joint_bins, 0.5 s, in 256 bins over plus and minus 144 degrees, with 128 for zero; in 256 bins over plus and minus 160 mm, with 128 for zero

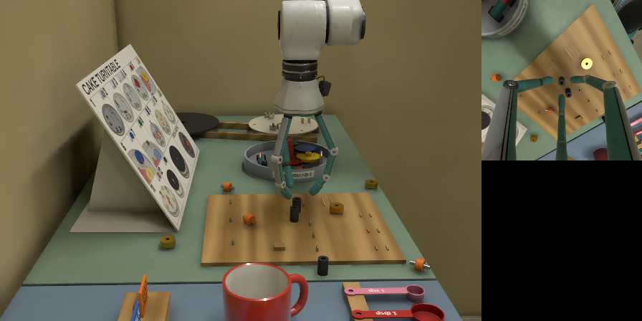R joints 95 63 -114 127 79 -73 -23, 460 -270 56, 0 0 -100, 4 100 0, 42, tips 0 -27 200, 24 14 200, -24 14 199. Torso joints 409. Base. Camera 910 558 459, -36 -87 -35, -92 38 -1

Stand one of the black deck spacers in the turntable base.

126 127 127 127 126 130 128 35 128 135 128 121 124 128 133 124 128 128 128 128 128
